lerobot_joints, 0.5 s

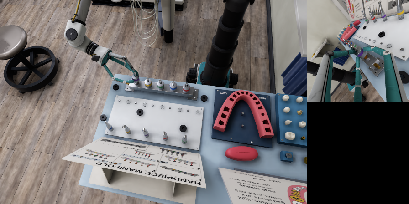R joints 4 75 -26 76 153 -74 53, 417 -403 80, 25 90 -35, 18 -40 -90, 26, tips 0 -14 198, 23 12 200, -15 9 199. Torso joints 491. Base. Camera 905 -147 868, -42 -17 -89, -22 97 -8
{"j1.pos": 4.3, "j2.pos": 74.7, "j3.pos": -26.4, "j4.pos": 76.0, "j5.pos": 152.9, "j6.pos": -74.5, "j7.pos": 52.8, "grip.pos": 15, "thumb_x.pos": 0.0, "thumb_y.pos": -14.1, "thumb_z.pos": 198.1, "index_x.pos": 23.2, "index_y.pos": 11.8, "index_z.pos": 199.5, "middle_x.pos": -15.3, "middle_y.pos": 9.1, "middle_z.pos": 199.1, "t1.pos": 490.6, "forward.pos": 0.0, "left.pos": 0.0, "turn_left.pos": 0.0}

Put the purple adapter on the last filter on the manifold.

{"j1.pos": 5.2, "j2.pos": 72.3, "j3.pos": -26.7, "j4.pos": 73.3, "j5.pos": 150.9, "j6.pos": -75.7, "j7.pos": 52.2, "grip.pos": 6, "thumb_x.pos": 0.0, "thumb_y.pos": -8.0, "thumb_z.pos": 196.1, "index_x.pos": 5.6, "index_y.pos": 2.5, "index_z.pos": 194.5, "middle_x.pos": -2.7, "middle_y.pos": 5.5, "middle_z.pos": 195.1, "t1.pos": 490.6, "forward.pos": 0.0, "left.pos": 0.1, "turn_left.pos": 0.0}
